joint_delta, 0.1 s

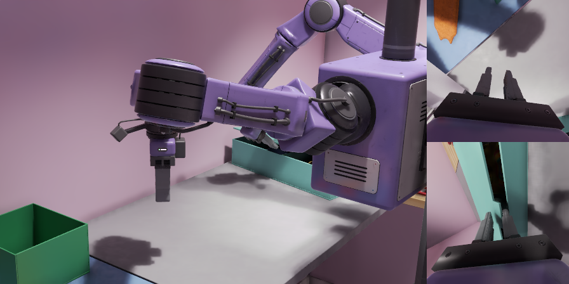R joints 125 -10 9 87 -26 -86 80, 513 -290 128, -12 -76 -63, 10 63 -77, 23. L joints 139 70 37 127 -54 -92 -59, 400 287 162, 0 0 -100, 71 -71 0, 29. Torso joints 756. Base. Camera -424 1126 625, 61 -74 -29, -77 -64 2

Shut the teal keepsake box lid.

R487495496490501496503499 B500500500
